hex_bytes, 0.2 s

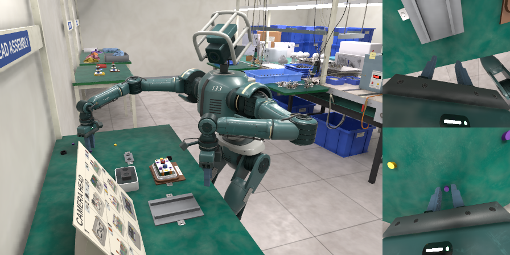R -505 605 1309, 0 100 0, -28 0 -96, 24. L 58 538 891, 1 100 -1, 18 0 98, 45. Base. Camera 1434, 0 36 93, 100 0 0

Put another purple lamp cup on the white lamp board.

800801834800800800C82800800800800800800977800800800
